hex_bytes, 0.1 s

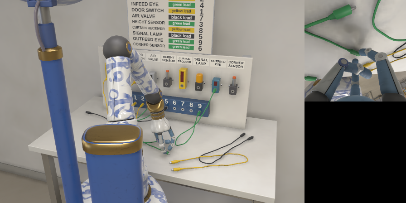R 38 758 1166, 18 97 -16, 76 -24 -60, 29, tips 0 29 102, 17 9 147, -17 10 146. Base. Camera 781, -1 41 91, 100 2 0

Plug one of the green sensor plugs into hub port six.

7987EA7798017F981BCBC800800800800800800800800800800800800
